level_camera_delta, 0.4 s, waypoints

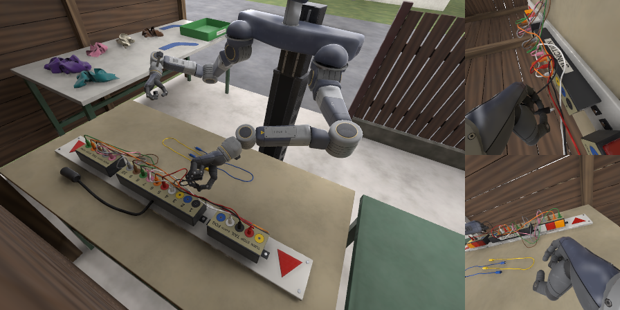R -320 562 954, 60 57 -56, -69 0 -73, 11, tips 18 28 106, 18 65 108, 7 43 75, -10 41 66, -22 39 59. L -82 564 415, -22 47 -86, 97 0 -25, 2, tips 17 -34 107, 19 -56 108, 7 -45 62, -10 -43 56, -22 -42 51. Base. Camera 1482, 4 70 72, 100 -6 0

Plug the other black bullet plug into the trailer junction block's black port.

R500500500500500500501t500500500i500500500m500500500r500500500l500500500 L493526481498500500498t501490495i502510494m500501501r500500500l501501501
